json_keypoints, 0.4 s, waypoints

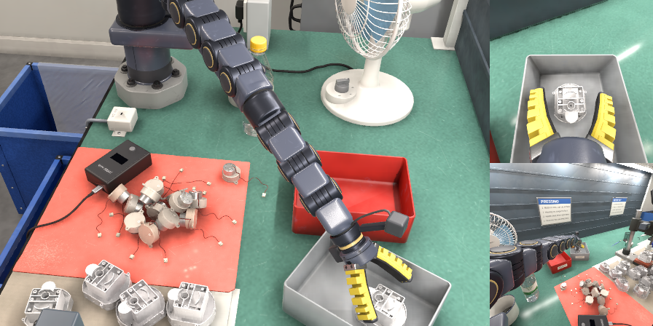R 551 493 60, 46 61 -65, 80 -60 -1, 67. Camera 1007 341 724, -73 -9 -68, -12 99 0
{"arm": {"points": [495.9, 419.1, 137.2, 515.7, 518.9, 60.0, 585.4, 466.6, 59.5]}}

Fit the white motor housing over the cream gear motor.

{"arm": {"points": [496.5, 420.2, 119.1, 517.5, 519.7, 42.3, 586.2, 468.1, 42.3]}}
